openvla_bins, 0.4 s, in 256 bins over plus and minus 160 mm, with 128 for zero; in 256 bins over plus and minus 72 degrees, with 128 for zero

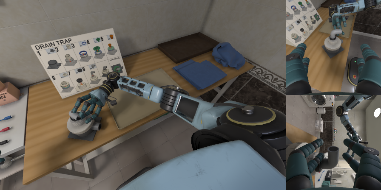R -251 85 480, -50 72 -48, -4 -57 -82, 42, tips 19 -29 131, 19 29 131, -19 30 131, -19 -30 131. L -430 130 330, 60 -21 77, 73 54 -42, 112, tips 19 66 131, 19 -66 131, -19 -66 131, -19 66 131. Base. Head -32 52. Camera 1388, 0 -62 -78

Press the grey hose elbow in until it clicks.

144 98 134 150 138 120 95 128 128 128 128 128 128 128 128 128 128 128 128 128 128 128 128 128 128 255 128 128 128 128 128 128 128 128 128 128 128 128 128 128 128 128 128
